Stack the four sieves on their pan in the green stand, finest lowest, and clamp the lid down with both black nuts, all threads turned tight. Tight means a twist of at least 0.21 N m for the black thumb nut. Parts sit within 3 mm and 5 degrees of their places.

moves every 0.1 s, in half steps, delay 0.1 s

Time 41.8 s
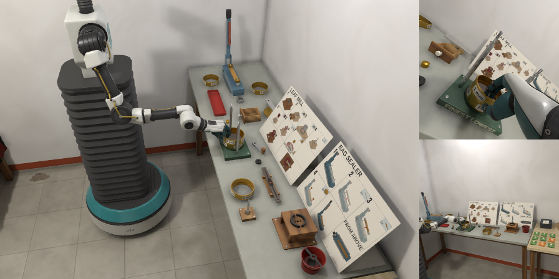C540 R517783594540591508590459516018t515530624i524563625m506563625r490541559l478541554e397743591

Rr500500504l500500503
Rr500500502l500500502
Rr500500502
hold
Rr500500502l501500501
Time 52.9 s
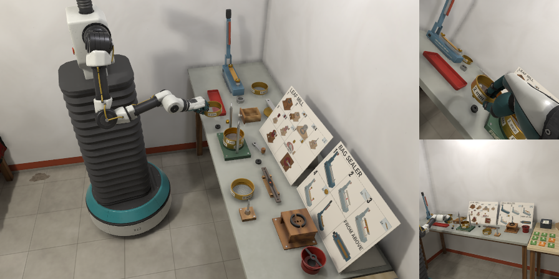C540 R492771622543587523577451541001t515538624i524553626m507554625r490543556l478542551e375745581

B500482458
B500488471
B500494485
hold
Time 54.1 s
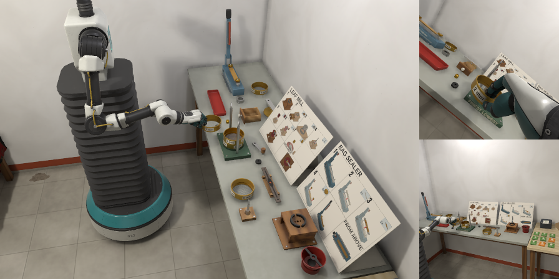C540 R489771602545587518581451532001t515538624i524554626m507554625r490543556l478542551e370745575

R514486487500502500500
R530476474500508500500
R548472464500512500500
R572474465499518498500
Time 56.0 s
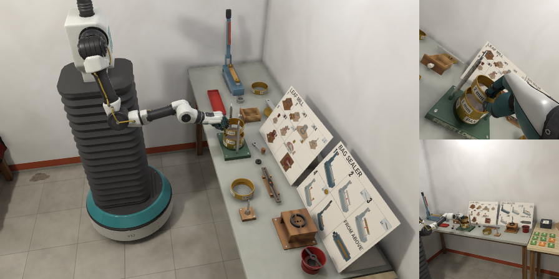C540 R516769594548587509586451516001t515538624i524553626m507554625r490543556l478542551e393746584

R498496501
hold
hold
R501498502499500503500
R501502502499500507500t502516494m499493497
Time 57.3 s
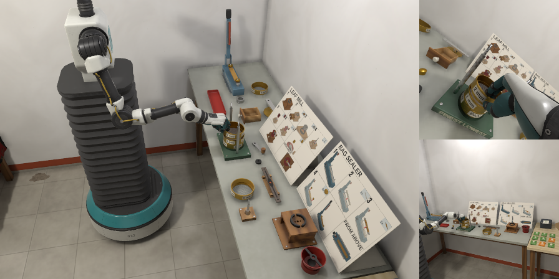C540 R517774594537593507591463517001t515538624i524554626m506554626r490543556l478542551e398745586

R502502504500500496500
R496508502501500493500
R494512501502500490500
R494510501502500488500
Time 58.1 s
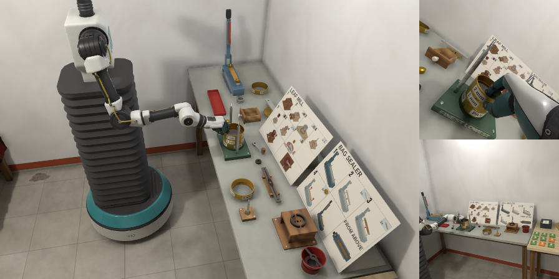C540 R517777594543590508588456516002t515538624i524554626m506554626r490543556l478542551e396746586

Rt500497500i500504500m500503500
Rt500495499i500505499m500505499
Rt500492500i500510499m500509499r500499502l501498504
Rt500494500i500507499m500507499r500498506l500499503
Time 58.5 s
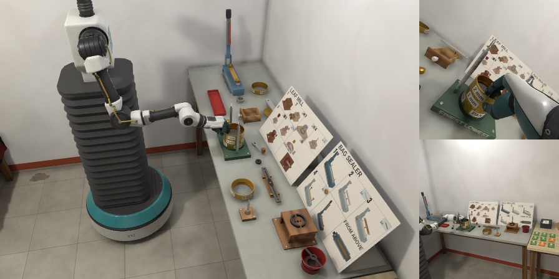C540 R517776594543590509588456516012t515533624i524559625m506559625r490543557l478541551e396746586

Rt500498501i500504500m500504500r500499504l501498506
hold
Rt500501500r500498503l500500503
Rr500498504l500500502
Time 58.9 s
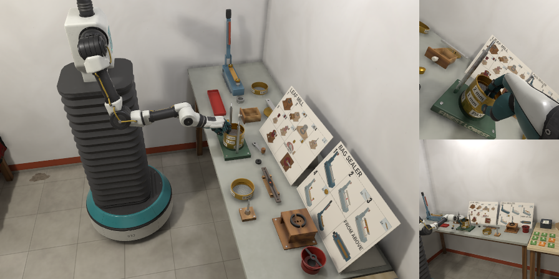C540 R517776594543590508588456516019t515530625i524563625m506564625r490541561l479539557e396746586

Rl500500502
Rr500500502
Rr500501501
R499492503r500501501l501500501
R497482503
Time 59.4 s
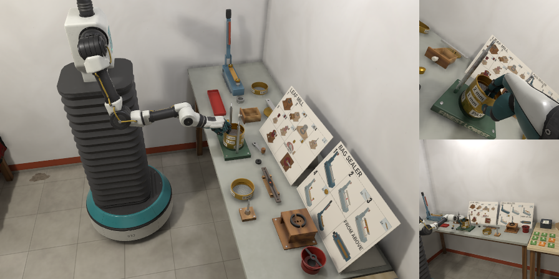C540 R517776594543590508588456516019t515530624i524563625m506564625r490540565l478539559e396746586

R499462503r500500501
R498442501500498500500
R501418502501496497500
R503398503500492496500
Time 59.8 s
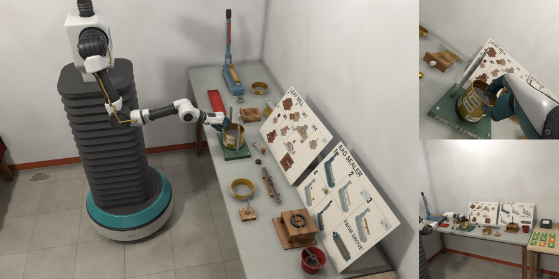C540 R517767594544590509588456517019t515530624i524563625m506563625r490540566l479539560e396745584

R508384503500490496500
R511380504500488496500
R511388504500490496500
R509404505500492496500
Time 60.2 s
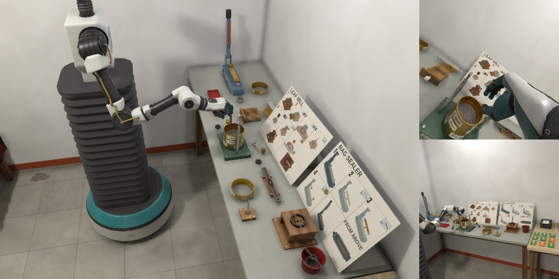C540 R519745595546588512585453523019t515530624i524563625m506563625r490540566l479539560e402741577

R506424504501494497500
R503448503
R501468502
hold
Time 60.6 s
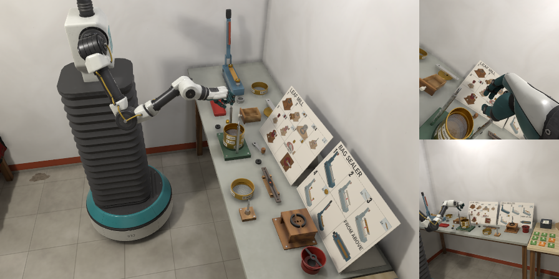C540 R520734595546588514584452525019t515530624i524563625m506563625r490540566l479539560e407739575

hold
hold
hold
B504500507
B512500519
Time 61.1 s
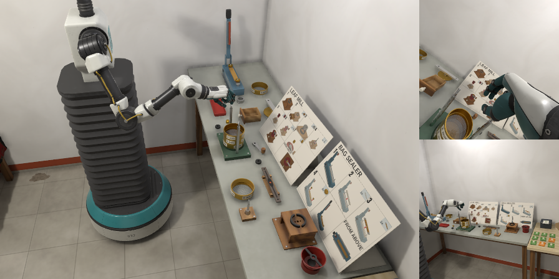C540 R521733596546587514584451526019t515530624i524563625m506563625r490540566l479539560e408738575

B520499533
B528499546
B535500557
B540500566
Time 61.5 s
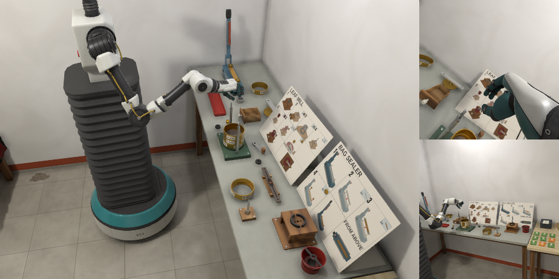C540 R537733617544587520580451536019t515530624i524563625m506563625r490540566l479539560e428738583

B544500572
B547500578
B547501578
B546501577
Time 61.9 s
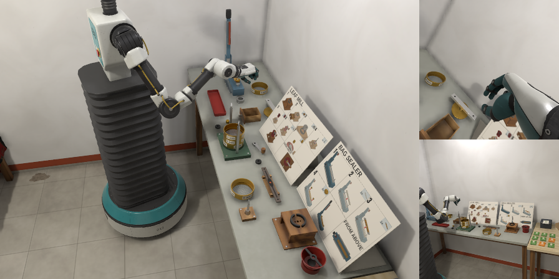C540 R558734659539587529570452552019t515530624i524563625m506563625r490540566l479539560e458739602

R497496503 B544501573
B540500566
B535500557
B527500545
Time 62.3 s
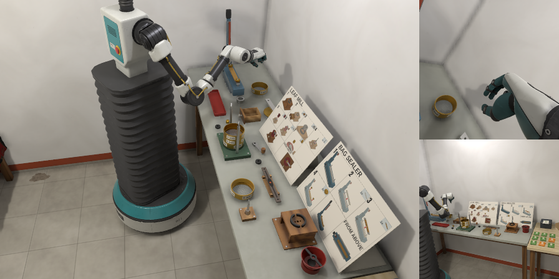C540 R569734701532588536559452565019t515530624i524563625m506563625r490540566l479539560e482739625

B519500532
B511499518
hold
hold
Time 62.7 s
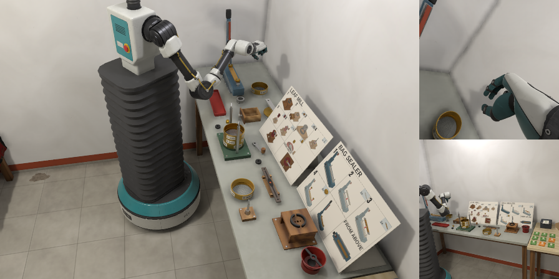C540 R570733715530588538554452569019t515530624i524563625m506563625r490540566l479539560e488739632

hold
hold
hold
hold
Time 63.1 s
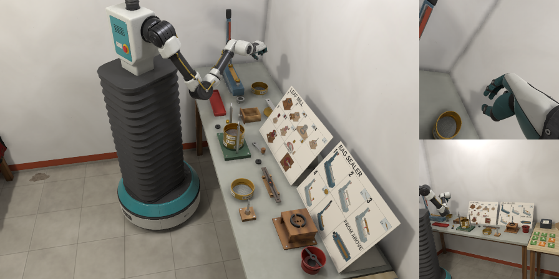C540 R570733714530587538555451568019t515530624i524563625m506563625r490540566l479539560e488738633

hold
hold
hold
R496504502
R497516503
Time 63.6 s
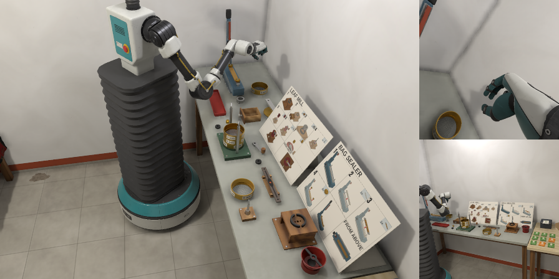C540 R570734714530587538555452568019t515530624i524563625m506563625r490540566l479539560e488739633

R498538505500498500500
R500556504500496500500
R501578506500494500500
R501594508500492500500
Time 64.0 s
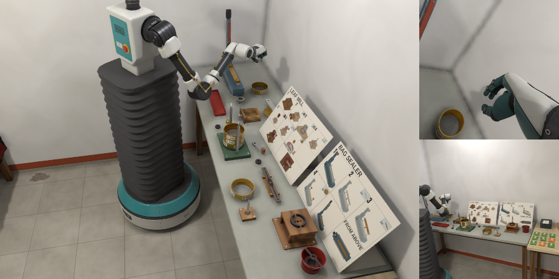C540 R570742715529588538553452569019t515530624i524563625m506563625r490540566l479539560e485740633

R499604509502492499500
R499606509501492497500
R499604509501492497500
R501602508500492500500
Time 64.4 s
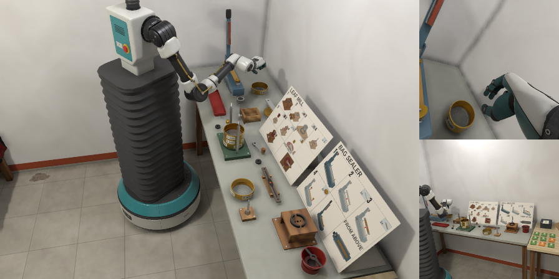C540 R571763717528587540549451572019t515530624i524563625m506563625r490540566l479539560e481742634

R501590508500492500500
R501572506
R500548504
R496528502500498500500
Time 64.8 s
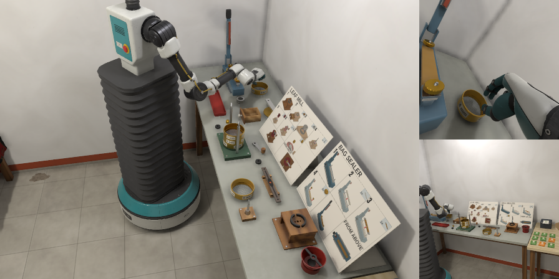C540 R571780718526587542546451574019t515530624i524563625m506563625r490540566l479539560e482742637

R496512502
hold
R498496501
hold
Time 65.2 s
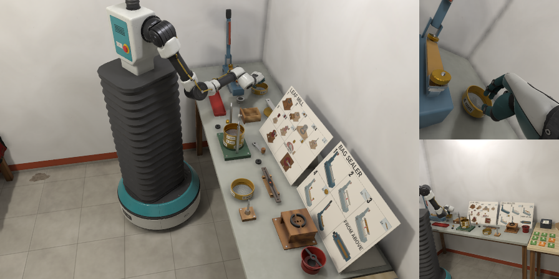C540 R571783718526587542545451574019t515530624i524563625m506563625r490540566l479539560e482742638

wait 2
R498504501
R498514501
R498530501
R498538501
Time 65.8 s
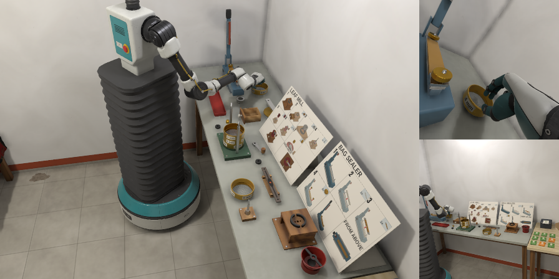C540 R571786718526587542545451574019t515530624i524563625m506563625r490540566l479539560e482742639

R498542501
R497536499t500505500i500495500m500495500
R497528499
R497520499i500494500m500495500
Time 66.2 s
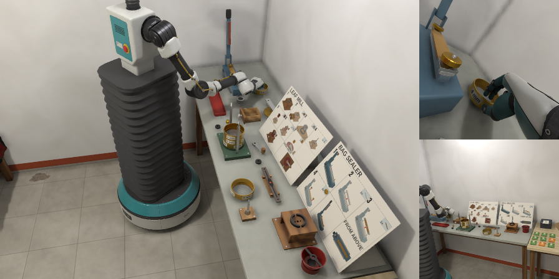C540 R571794718525587542545451574012t515534624i524560626m506560625r490540566l479539560e483742641

R498510501t500504500i500494500m500495500
Rt500504500i500494500m500495500
Rt500504500i499499500m500495500
Rt500501500i499499500m500499500
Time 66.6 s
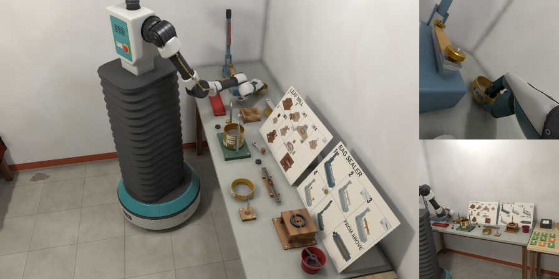C540 R571796718526587542545451574005t515536625i525556626m506555626r490540566l479539560e484741641

Rt501506498i499495498m500497498r500500499l500500499
Rt501512496i498491497m500495497r500500497l500500497
Rt502516494i498490496m499492496
R497488499r500500497
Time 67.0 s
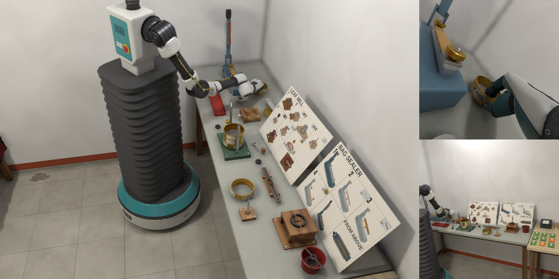C540 R571796718525587542545451574002t515538624i524554625m506555625r490540564l479539557e484741641

R498474501m499492496r500500497l501500498
R498452501l501501498
R495432498r500500497l501501498
R483416486500502500500r500500497l500500498
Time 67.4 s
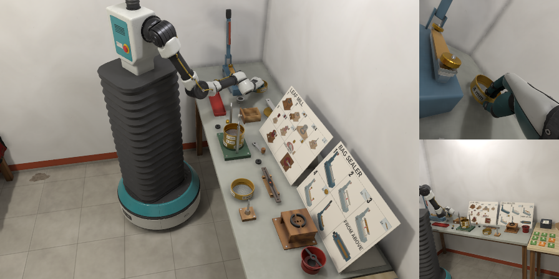C540 R571789718525587542546451574002t515538624i524553625m506555625r490540561l479540555e482742639

R472408471500504500500
R459404456500506500500m500492496r500501497l500500498
R454404448
R451406447502504499500
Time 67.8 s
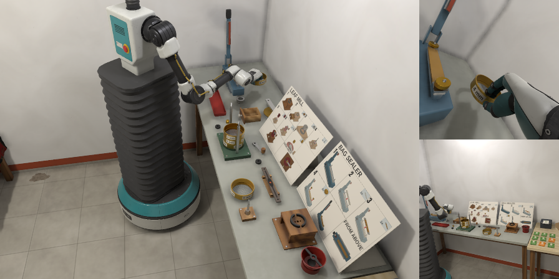C540 R565772710527588540548452573001t515538624i524553625m507555625r491540557l479540553e477744626

R454406448502506499500i499493498r499501499l500501499
R454404450
R456402449500504500500
R458404453500504500500r500502499l500501499
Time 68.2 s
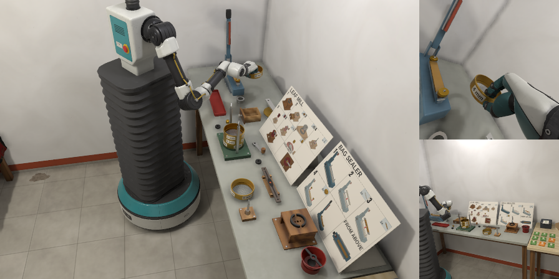C540 R556753700528587540550451571001t515538624i524553626m507555625r490541557l478541552e476738607

R461406456500504500500
R464414463500504500500
R472428471
R481450480
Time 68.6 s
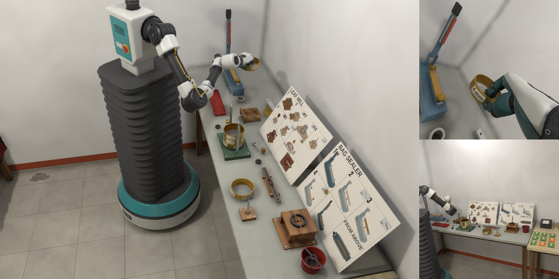C540 R550737691530587539552451570001t515538624i525553626m507555625r490543556l478542551e484721587

R487468490
R491486499
R495494504
hold
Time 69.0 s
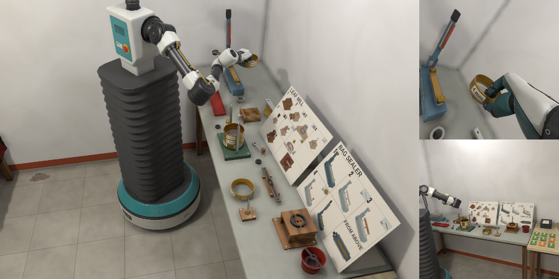C540 R548733690529587539552451570001t515538624i525553626m507555625r490543556l478542551e490707580

hold
hold
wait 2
B495498495
B487495486
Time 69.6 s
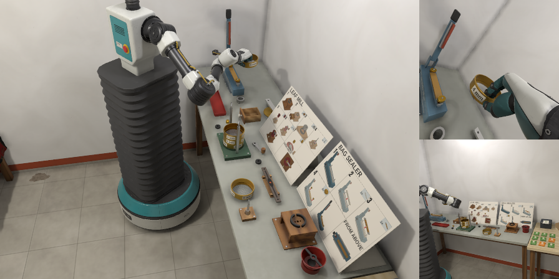C540 R548733690529587539552451570001t515538624i525553626m507555625r490543556l478542551e489707579

B478492475
B470489465
B462486457
B456485452
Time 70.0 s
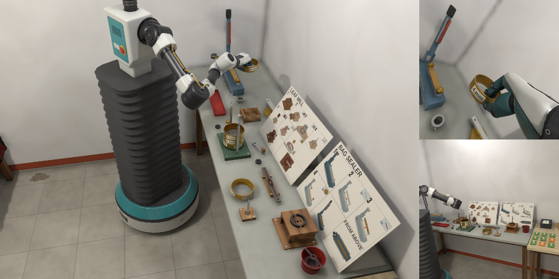C540 R545734670532587536558451566001t515538624i525553626m507555625r490543556l478542551e475707561

B453484448
Rt503515494m499491495 B452484446
B452484447
B455485450
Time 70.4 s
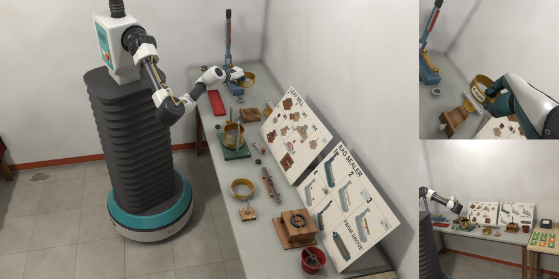C540 R533733630538587531567451556001t515538624i525553626m507555625r490543556l478542551e448707534

B460486455
B465488461
B473490470
B482493479
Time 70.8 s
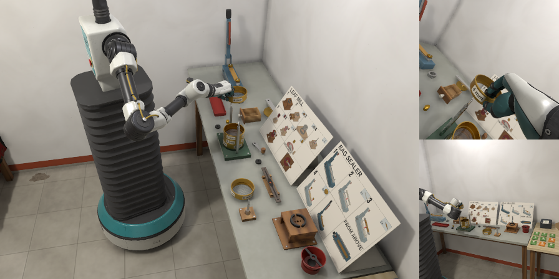C540 R519733600541587527573451547001t515538624i525553626m507554625r490543556l478542551e425707517

B492497490
hold
hold
hold
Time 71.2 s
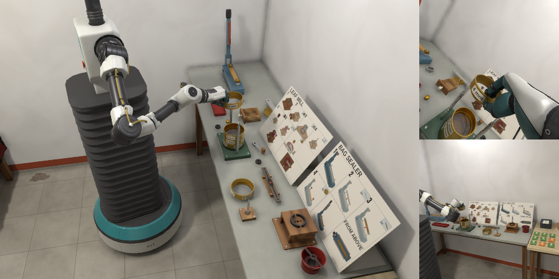C540 R516733594542587525575451545001t515538624i525553626m507554625r490543556l478542551e422708515

hold
hold
hold
hold
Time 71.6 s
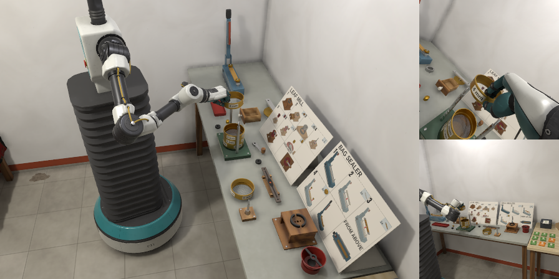C540 R516733595542587525575451545001t515538624i525553626m507554625r490543556l478542551e422707515

hold
hold
R503502501500502500500
R503506497501506502500
